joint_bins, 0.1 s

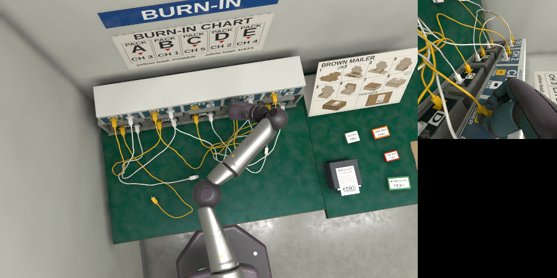R joints -4 91 -94 57 -37 -102 28, 737 -142 203, 64 -1 -77, -3 100 -4, 3, tips 19 35 123, 16 59 125, 7 46 63, -10 43 56, -22 41 51. Torso joints 700. Base. Camera 363 34 1581, 18 -4 -98, -17 -99 0

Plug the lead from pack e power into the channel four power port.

127 128 128 131 128 127 127 3 128 121 130 127 136 130 128 128 128 128 128 128 128 128 128 128 128 128 128
